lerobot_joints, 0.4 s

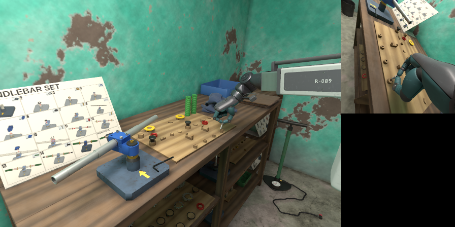R joints 12 78 62 38 -69 -83, 610 -4 50, 0 0 -100, 50 86 0, 0, tips 17 38 104, 19 55 103, 7 33 70, -8 28 64, -17 31 56. Torso joints 687. Base. Camera 16 683 433, 78 -52 -36, -55 -84 2
{"j1.pos": 11.8, "j2.pos": 77.6, "j3.pos": 61.9, "j4.pos": 37.6, "j5.pos": -69.2, "j6.pos": -82.7, "grip.pos": 0, "thumb_x.pos": 17.5, "thumb_y.pos": 38.4, "thumb_z.pos": 104.3, "index_x.pos": 19.5, "index_y.pos": 54.6, "index_z.pos": 102.6, "middle_x.pos": 6.6, "middle_y.pos": 32.5, "middle_z.pos": 70.4, "ring_x.pos": -7.9, "ring_y.pos": 28.3, "ring_z.pos": 64.3, "little_x.pos": -17.0, "little_y.pos": 31.2, "little_z.pos": 56.0, "t1.pos": 686.9, "forward.pos": 0.0, "left.pos": 0.0, "turn_left.pos": 0.0}

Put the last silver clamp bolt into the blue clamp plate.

{"j1.pos": 5.4, "j2.pos": 79.9, "j3.pos": 54.3, "j4.pos": 36.7, "j5.pos": -69.5, "j6.pos": -79.2, "grip.pos": 0, "thumb_x.pos": 17.9, "thumb_y.pos": 43.5, "thumb_z.pos": 100.9, "index_x.pos": 19.9, "index_y.pos": 50.1, "index_z.pos": 99.9, "middle_x.pos": 6.6, "middle_y.pos": 32.7, "middle_z.pos": 70.5, "ring_x.pos": -8.0, "ring_y.pos": 28.3, "ring_z.pos": 63.2, "little_x.pos": -16.6, "little_y.pos": 31.3, "little_z.pos": 56.5, "t1.pos": 686.9, "forward.pos": -0.1, "left.pos": 0.1, "turn_left.pos": 0.0}
